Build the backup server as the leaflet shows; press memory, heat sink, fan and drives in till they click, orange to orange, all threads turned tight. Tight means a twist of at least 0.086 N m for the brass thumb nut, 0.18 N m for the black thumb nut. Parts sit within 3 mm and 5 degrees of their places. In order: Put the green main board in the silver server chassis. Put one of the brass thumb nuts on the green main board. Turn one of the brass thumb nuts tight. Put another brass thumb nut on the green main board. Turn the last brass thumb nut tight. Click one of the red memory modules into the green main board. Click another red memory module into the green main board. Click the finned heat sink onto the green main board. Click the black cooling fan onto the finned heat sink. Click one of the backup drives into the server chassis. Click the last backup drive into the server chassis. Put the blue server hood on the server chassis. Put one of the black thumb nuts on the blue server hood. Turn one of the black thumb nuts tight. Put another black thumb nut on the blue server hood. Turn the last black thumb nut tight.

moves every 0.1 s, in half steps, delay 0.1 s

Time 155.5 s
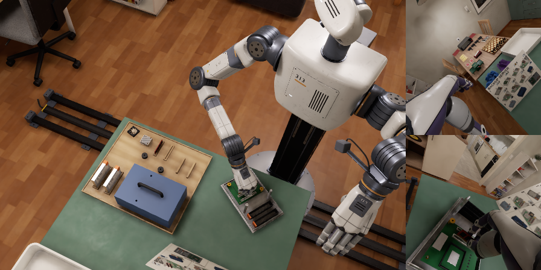C559 R555861402502600493553493416000t515540623i524554625m501552624r490543556l478542551e511809501 L585724322500600500562500578096t515512623i521394624m504394625r487393622l472396602e669722335

R499516503494486499500
R499514503t501525489i497486494m502489494
R501510502t499509497i499495498m497495497
Rt498499500i499501500m494500500
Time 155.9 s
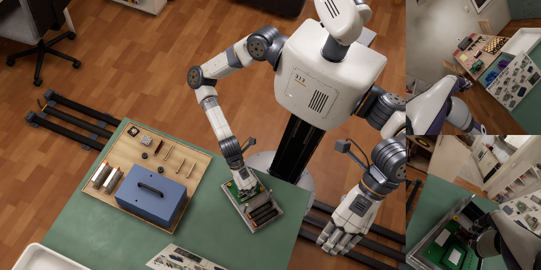C559 R555863402503599491558490419000t516539624i525554625m505553625r490543556l478542551e509808501 L585724322500600500562500578096t515512623i521394624m504394625r487393622l472396602e669722335

R500502500i499501500
hold
R500494500
R500486500t500505499i499497499m503499499r500497510l501497509
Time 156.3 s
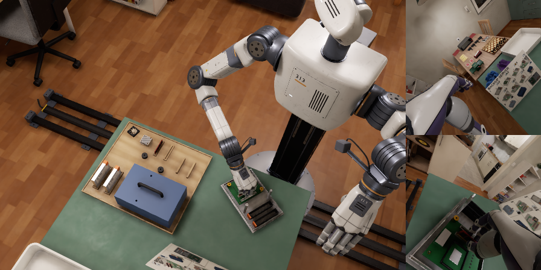C559 R555863402503600491558491419002t515537624i524555625m501553625r490543556l478542551e509808501 L585724322500600500562500578096t515512623i521394624m504394625r487393622l472396602e669722335

Rt502518494i498491497m504495497r500497508l501498507
R500494500500498500500t504530486i496485494m503489493r500499504l501499504
R500498500t504532483i496484492m501486491r500500497l501501498
Rt504531484i496483492m500485491r500500497
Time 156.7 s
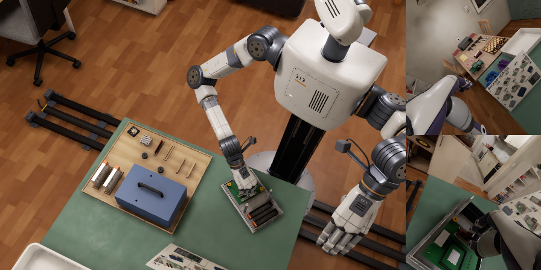C559 R555862402503600491559491420000t516540624i523555625m505554624r490541562l479540557e509807501 L585724322500600500562500578096t515512623i521394624m504394625r487393622l472396602e669722335

Ri497482492r500500497l500500498
R500500500500502500500r500501497l500500498
Rt502530484i500481491l500500498
hold
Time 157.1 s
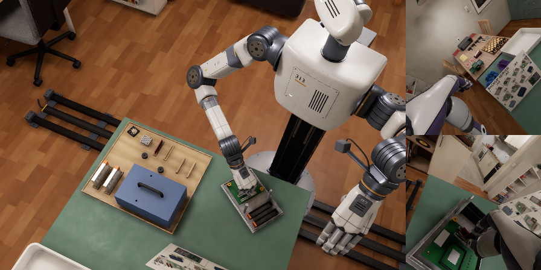C559 R555862402503600491558491419000t518540624i519554625m507551623r490541558l479540553e509807501 L585724322500600500562500578096t515512623i521394624m504394625r487393622l472396602e669722335

Rt501531484m498488493r500501498l500501498
Ri496485493m497487492
Ri495487494m497485491
R500504500
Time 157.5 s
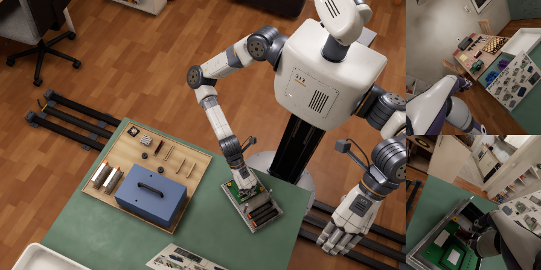C559 R555862402503600491558491419000t517540624i523554625m507553624r490542556l478541551e509807501 L585724322500600500562500578096t515512623i521394624m504394625r487393622l472396602e669722335

R500508500i497485493r499501499l500501499
R501512502
R499514503
R498514501i499483492m498487492
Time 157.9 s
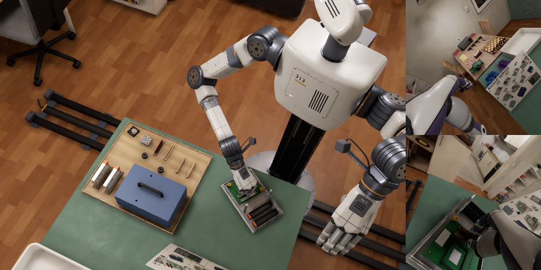C559 R555863402503599490558490419000t517540624i521555625m507552624r490543556l478542551e509808501 L585724322500600500562500578096t515512623i521394624m504394625r487393622l472396602e669722335

R499520503
R499522503
Ri494490496m496484490
Rt499533483i493492497
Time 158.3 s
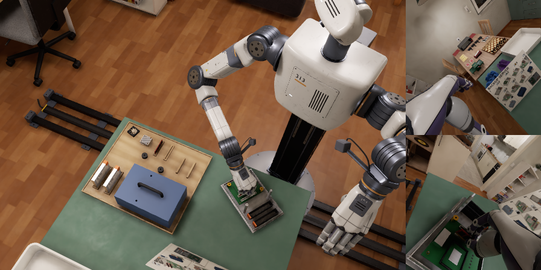C559 R555864402504599490558490419000t519539624i528553625m508552624r489543556l478542551e509808501 L585724322500600500562500578096t515512623i521394624m504394625r487393622l472396602e669722335

hold
Rt501531484i496487495m498485492
R498514504i496486494
R498504501
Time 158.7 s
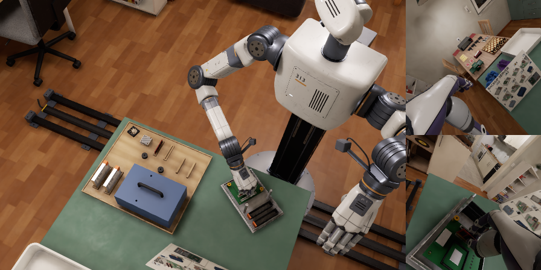C559 R555864402504599490558490419000t517541623i525554625m505553624r489543556l478542551e509808501 L585724322500600500562500578096t515512623i521394624m504394625r487393622l472396602e669722335

R497494499i496486494m500487493
R496492498i497484493
Rm502488494
Ri497485493m504492496
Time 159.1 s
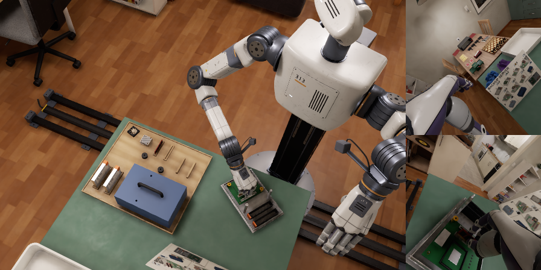C559 R555863402503600491558491419000t517541623i523555625m502553624r489543556l478542551e509808501 L585724322500600500562500578096t515512623i521394624m504394625r487393622l472396602e669722335

hold
Rt501530484m501486492
hold
R500496500
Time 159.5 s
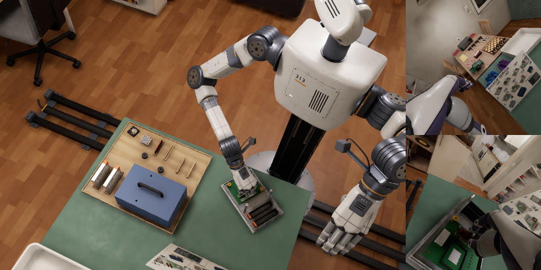C559 R555863402503600491558491419000t517541623i524555625m501553624r489543556l478542551e509807501 L585724322500600500562500578096t515512623i521394624m504394625r487393622l472396602e669722335

Rt501529485m504492496
hold
Rm504490495
Ri496485494m501486492
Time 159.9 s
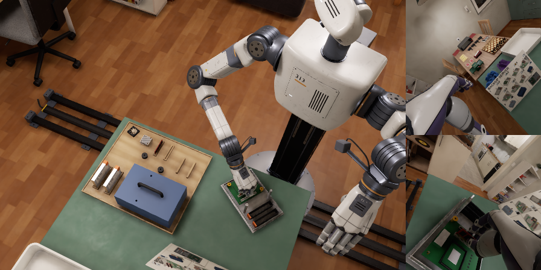C559 R555862402503600491558491419000t517541623i524555625m505555625r489543556l478542551e509807501 L585724322500600500562500578096t515512623i521394624m504394625r487393622l472396602e669722335

Rm500484490
hold
R500496500i497483492m503490494
R500492500m500486492
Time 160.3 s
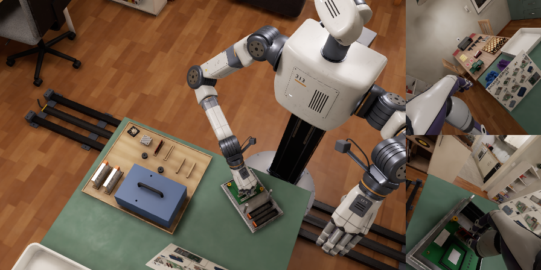C559 R555862402503600491558491419000t518541623i524555626m506553624r489543556l478542551e509807501 L585724322500600500562500578096t515512623i521394624m504394625r487393622l472396602e669722335

Rt499529485i496485493m499485491
Ri495490496m500485492
Rm503489495
Ri496486494m500486492
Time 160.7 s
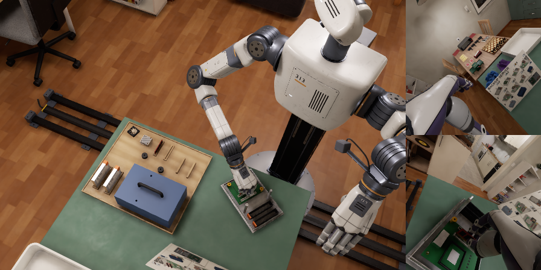C559 R555861402503600491558491419000t518541623i525556626m508554625r489543556l478542551e509807501 L585724322500600500562500578096t515512623i521394624m504394625r487393622l472396602e669722335

Rt499528485m496481488
R500502500499498498500
R496508498496496498500i496484493
R493512497496494498500i497483492m498485491
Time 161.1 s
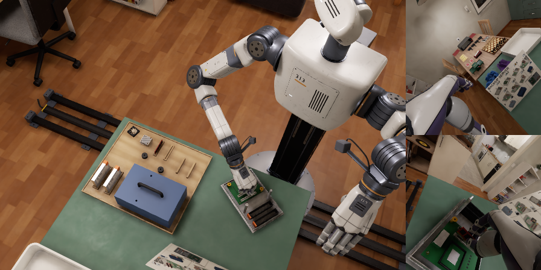C559 R555862402504599490559490420000t519541623i524556626m507552624r489543556l478542551e508807501 L585724322500600500562500578096t515512623i521394624m504394625r487393622l472396602e669722335

R496514498i497482492m499487492
R500512500t499515494i499491497m499493497
Rt500501500i497501501m501499500
R500502500t501500500i497503501m503501500
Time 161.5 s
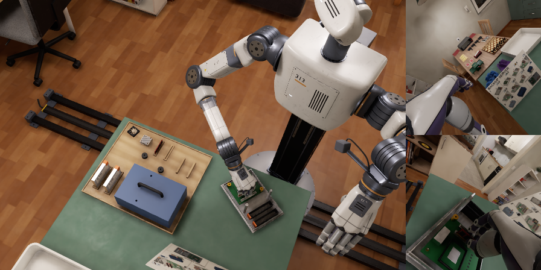C559 R554864402505599489561488421000t518539624i525555626m505553625r489543556l478542551e508807501 L585724322500600500562500578096t515512623i521394624m504394625r487393622l472396602e669722335

hold
R500496500t500501499
R500486500m500499499
R500484500t497504499i500495498r501497510l501497509
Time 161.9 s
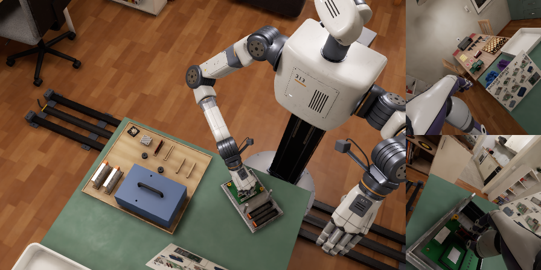C559 R554863402505599489561488421003t519538624i523557626m507554624r489543556l478542551e508806501 L585724322500600500562500578096t515512623i521394624m504394625r487393622l472396602e669722335

R500490500t498517494i498488496m499493497r501498508l501497507
R500498500500498500500t501529487i497483493m499488494r500499504l501499504
Rt503532483i496483492m499485492r500500497l501501498
R500500500500500500500t503532483r500500497
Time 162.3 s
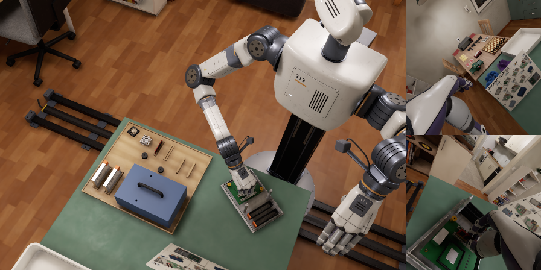C559 R554862402505599489561488422000t517540624i522555626m506553624r490541562l479540556e507806500 L585724322500600500562500578096t515512623i521394624m504394625r487393622l472396602e669722335

R500500500500502500500i497482492r500500497l500501498
Rt503530484i501479491r500501497l500500498
Rm503491495l500500498
Ri503477490r500501498l500501498
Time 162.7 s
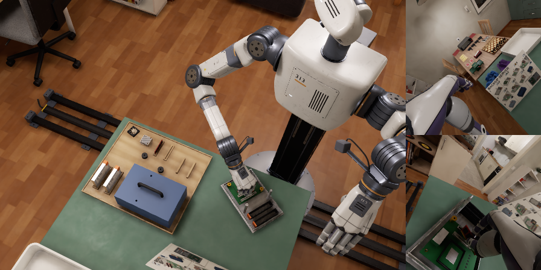C559 R554862402505599489561488421000t518542623i520557626m502549623r490541558l479540553e507806501 L585724322500600500562500578096t515512623i521394624m504394625r487393622l472396602e669722335

hold
Rt500529484i498479490m501489493r499501499l500501498
hold
R500506500
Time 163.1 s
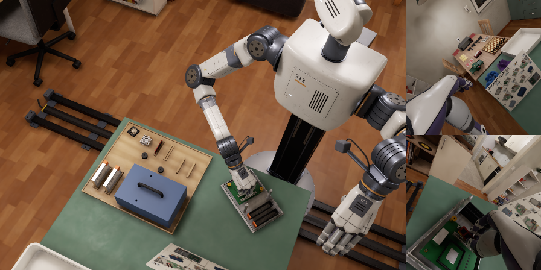C559 R554862402505599489561488421000t519541623i524556626m507552624r490542557l478542551e507806501 L585724322500600500562500578096t515512623i521394624m504394625r487393622l472396602e669722335

R501512502i496481491r500501499
R499516503
R499514503
R499518503
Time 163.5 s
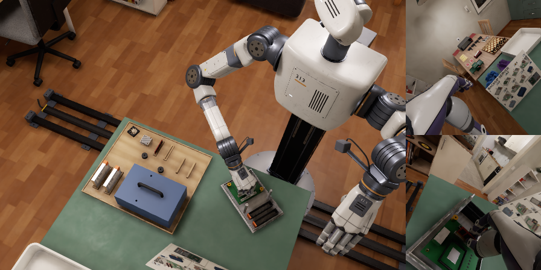C559 R554863402505599488561488422000t519541623i522555626m508552624r490543556l478542551e508806501 L585724322500600500562500578096t515512623i521394624m504394625r487393622l472396602e669722335

R499524503
hold
hold
R499512503
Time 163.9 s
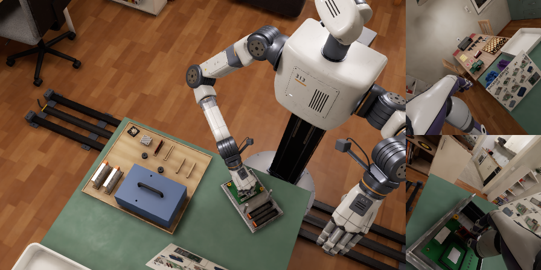C559 R554864402505599488561487422000t519542623i522555626m508553624r490543556l478542551e508806501 L585724322500600500562500578096t515512623i521394624m504394625r487393622l472396602e669722335

R498504501
R500492500
R502488499
R502490499
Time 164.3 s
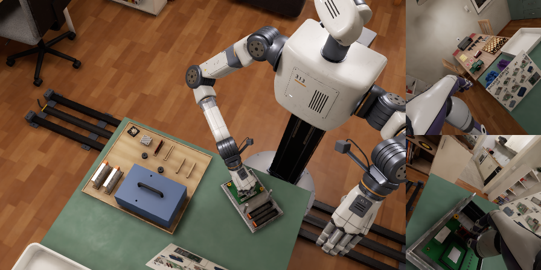C559 R554863402505599489561488422000t519541623i522555626m508553624r490543556l478542551e508806501 L585724322500600500562500578096t515512623i521394624m504394625r487393622l472396602e669722335

R500494500
R499498498
hold
hold
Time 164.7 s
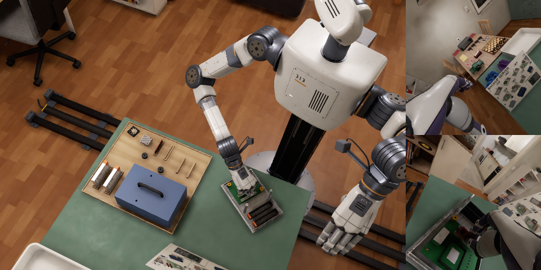C559 R554863402505599489561488421000t519542623i522556626m508553624r490543556l478542551e507806501 L585724322500600500562500578096t515512623i521394624m504394625r487393622l472396602e669722335

R500498500
R500496500
hold
hold
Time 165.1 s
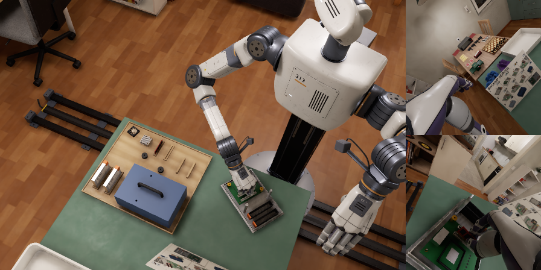C559 R554862402505599489561488422000t519542623i522556626m508553624r490543556l478542551e507806501 L585724322500600500562500578096t515512623i521394624m504394625r487393622l472396602e669722335

hold
R500496500
R501492502
hold
hold
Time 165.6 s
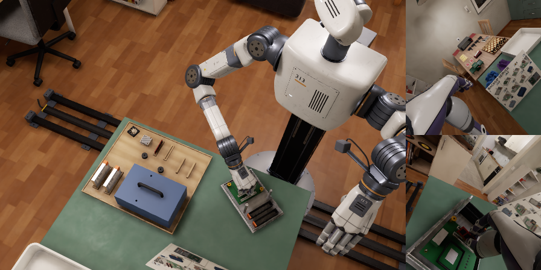C559 R554861402505599489561488421000t519542623i522556626m508553624r490543556l478542551e507806501 L585724322500600500562500578096t515512623i521394624m504394625r487393622l472396602e669722335

hold
R498502501496494498500
R498504501492488495500
R496506500491484494500
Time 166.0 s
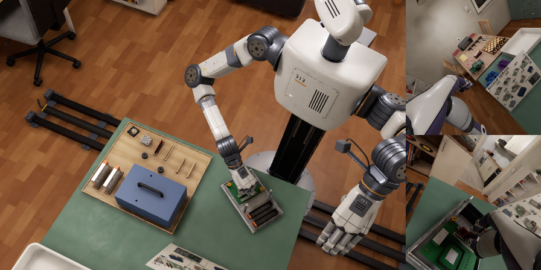C559 R554862402507599487564485424000t519542623i522556626m508553624r490543556l478542551e506805501 L585724322500600500562500578096t515512623i521394624m504394625r487393622l472396602e669722335

R497504499490486492500
R497502499494490494500
hold
hold
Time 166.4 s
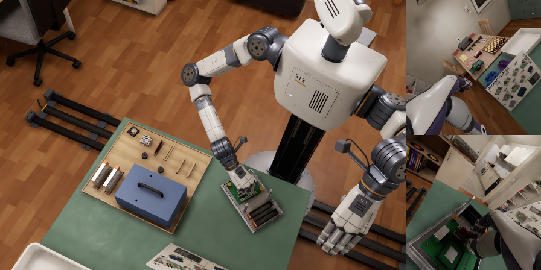C559 R554862402512598483569480430000t519542623i522556626m508553624r490543556l478542551e503803500 L585724322500600500562500578096t515512623i521394624m504394625r487393622l472396602e669722335

hold
hold
R501506502
R501510502
R503512501
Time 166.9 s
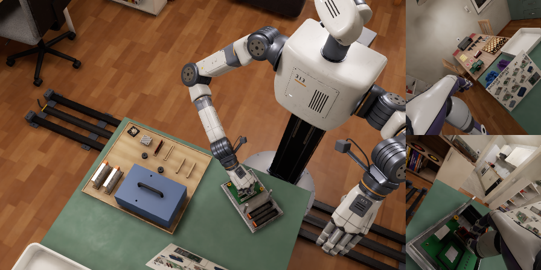C559 R554863402512598483569480430000t519542623i522556626m508553624r490543556l478542551e504803500 L585724322500600500562500578096t515512623i521394624m504394625r487393622l472396602e669722335

R502510499
R500506500
hold
hold
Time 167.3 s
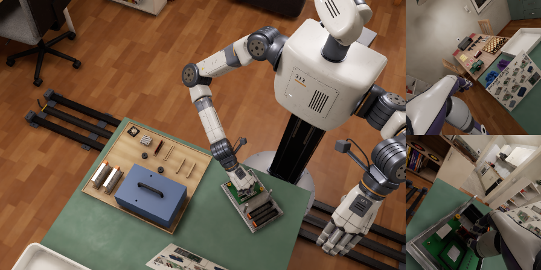C559 R554864402512598483568480430000t519542623i522556626m508553624r490543556l478542551e504803500 L585724322500600500562500578096t515512623i521394624m504394625r487393622l472396602e669722335

R502500499t500523489i499485494m498490494
R503500498498502501500t500508497i500495498m499496498
Rt500499500i499501500m500501500
R503500501501504502500t499497500i499503500m500503500
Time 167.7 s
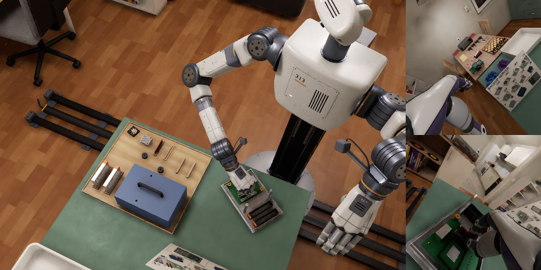C559 R554864402511598482568480430000t519540623i523556626m508553624r490543556l478542551e504804500 L585724322500600500562500578096t515512623i521394624m504394625r487393622l472396602e669722335

R503498501507510503500
R504494500509516503500i499502500m500502500
R503492498512518504500i499501500
R503490498513520506500
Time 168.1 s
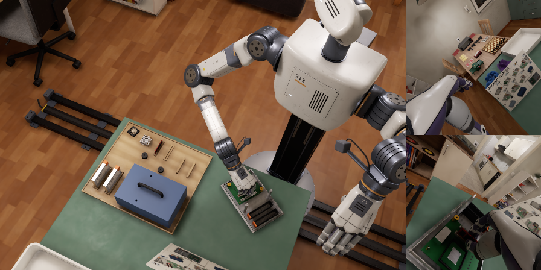C559 R555863402507599487562486422005t519538623i521559626m508556624r490543556l478542551e507806501 L585724322500600500562500578096t515512623i521394624m504394625r487393622l472396602e669722335

R502490499513520506500
R502492499513518506500
R499496498509512503500
R502498499
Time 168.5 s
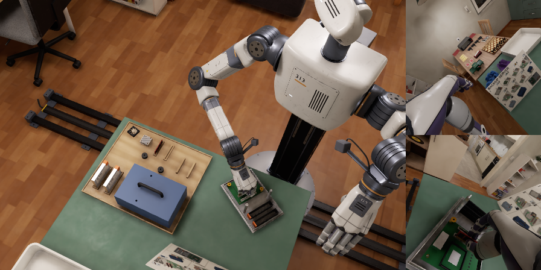C559 R555862402503600495552495415005t518538623i521559626m508556624r490543556l478542551e511809500 L585724322500600500562500578096t515512623i521394624m504394625r487393622l472396602e669722335

hold
hold
Rt499499500i501499500r500499502l500499502
Rt497501501i502494499m499496501r500497510l501498509
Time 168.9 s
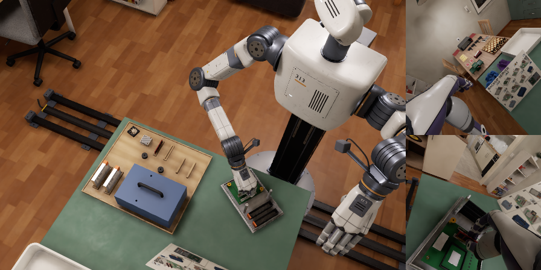C559 R555862402503600496552495414005t518537623i521559626m508556624r490543556l478541551e511809500 L585724322500600500562500578096t515512623i521394624m504394625r487393622l472396602e669722335

R500500500500498500500
Ri501494500m499496501
Rt499498500i501495500m499501500
Rt500509497i499497498m499495497r500501500l500500499
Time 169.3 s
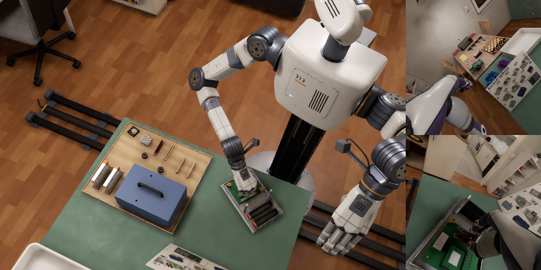C559 R555862402503600496552495415003t516536625i524553626m507554626r490540566l479539560e511809500 L585724322500600500562500578096t515512623i521394624m504394625r487393622l472396602e669722335

R500500500500502500500t501520492i498493496m499491495r500500497l500500497
Rt503529487i497490494m499487493
Rt503526489m499488494r500500497
Rt503524489r500500497l501501498
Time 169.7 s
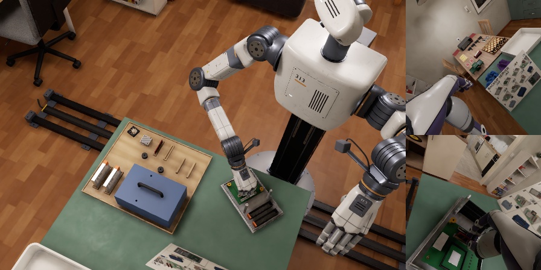C559 R555862402503600496552495414000t516539624i524553625m508553625r490540563l479539557e511809500 L585724322500600500562500578096t515512623i521394624m504394625r487393622l472396602e669722335

Rl501501498
Rr500500497l501501498
R502502499i497489495m497487493r500500497l500500498
R501506497504498500500
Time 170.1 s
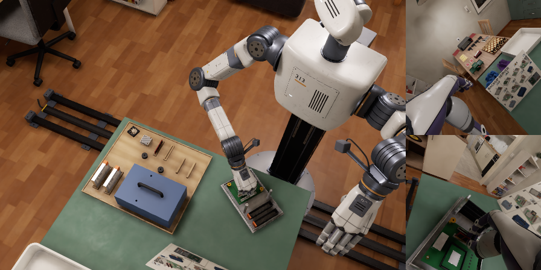C559 R555862402503600496552495414000t516539623i523553625m507553625r490540560l479540554e511809500 L585724322500600500562500578096t515512623i521394624m504394625r487393622l472396602e669722335

R501510497507496500500r500501497l500500498
R499512498
R498518501
R498522504r500501499l500501499
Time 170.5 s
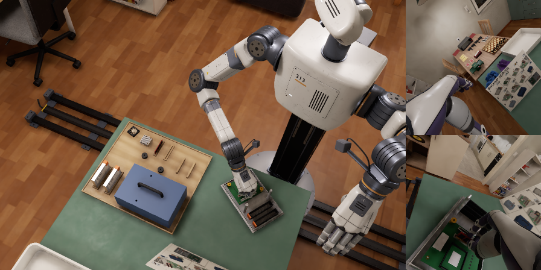C559 R556863401503600498553497415000t515539623i522553624m502552624r490541557l479540552e511809498 L585724322500600500562500578096t515512623i521394624m504394625r487393622l472396602e669722335

R496524505
hold
Rt503524490m503489495r499501499l500501499
hold
hold
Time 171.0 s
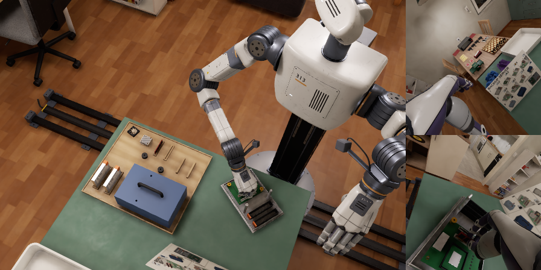C559 R556863402503600498553497415000t515539623i522553624m503552625r490542556l478542551e511809498 L586724322500600500562500578096t515512623i521394624m504394625r487393622l472396602e669722335

R497514502
R497506502
R497500502
R498494501
R497494499
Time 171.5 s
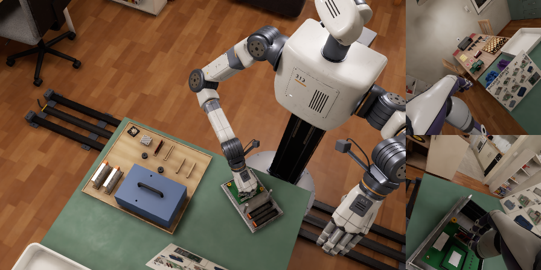C559 R555863402503600499553498415000t515539623i523553625m503553625r490542556l478542551e510809498 L585724322500600500562500578096t515512623i521394624m504394625r487393622l472396602e669722335

Rm502487493r500501500
hold
hold
hold
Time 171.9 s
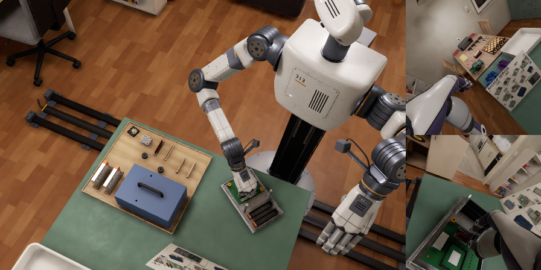C559 R555862402503600499553498415000t516539624i523553624m508552625r490543556l478542551e510809498 L585724322500600500562500578096t515512623i521394624m504394625r487393622l472396602e669722335

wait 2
R503496501
Rt502524489i498490496m496487492
hold
Rt502525489m496486492
hold
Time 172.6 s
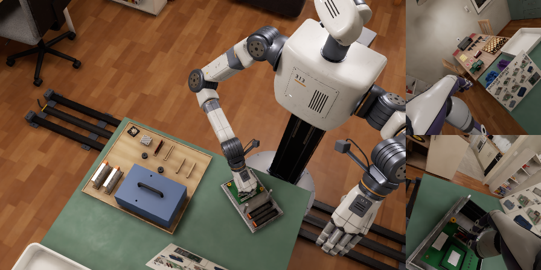C559 R555862402503600499553498415000t516539624i522552624m508551625r490543556l478542551e510809498 L585724322500600500562500578096t515512623i521394624m504394625r487393622l472396602e669722335

hold
Rt501513495i500495498m499493496
Rt501500500i500499500m502499500
Rt501497500i500502500m502502500
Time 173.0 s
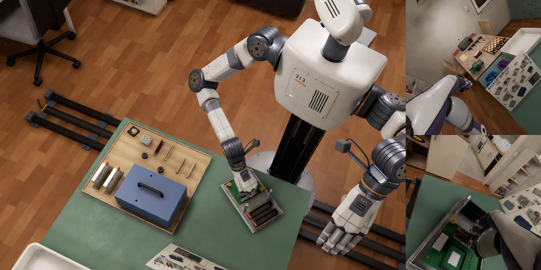C559 R555862402503600499553498415000t516539624i523552625m507552625r490543556l478542551e510809498 L585724322500600500562500578096t515512623i521394624m504394625r487393622l472396602e669722335

Rt500496500i500504500m502504500
R499502503496502500500t500495500i500508500m501510500r500499502l500499501
R500502504493504500500t499495500m500509500r500500504l501498505
Rt499497500i501505501m498506500r500499504l500499503
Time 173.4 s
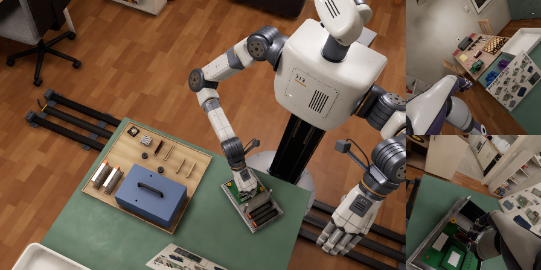C559 R555862402503600496552495415012t516533624i523559625m509560625r490542558l478541552e511809499 L585724322500600500562500578096t515512623i521394624m504394625r487393622l472396602e669722335

Rr500498506l501498505
Rr500498505l500500503
Rr500499504
Rr500500502l500500502
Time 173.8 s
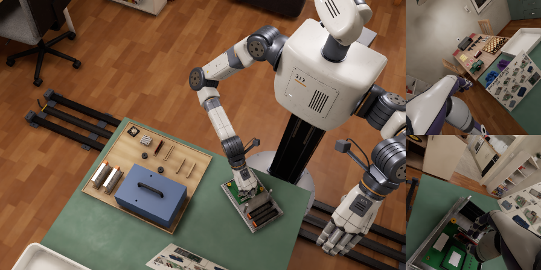C559 R555862402503600496552495414015t515532624i524561625m507562625r490540564l478540557e511809500 L585724322500600500562500578096t515512623i521394624m504394625r487393622l472396602e669722335

Rr500500502
R498502501
R497504499l501500501
hold
Rl501499501
